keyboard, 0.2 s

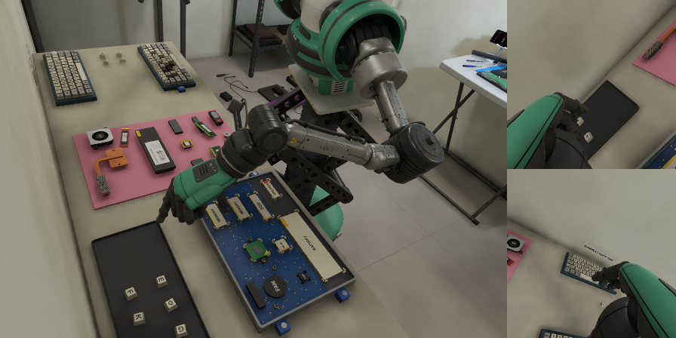R -193 330 986, 0 100 0, -97 0 -25, 96, tips 15 -12 123, 21 106 124, 4 106 125, -13 107 122, -28 104 102. L -42 507 415, 0 100 0, 95 1 30, 71, tips 16 12 123, 15 -105 124, 6 -44 74, -10 -40 66, -22 -39 60. Base. Camera 620, 9 67 73, 99 -14 0

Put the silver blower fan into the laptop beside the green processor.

B 5 13 -4.0
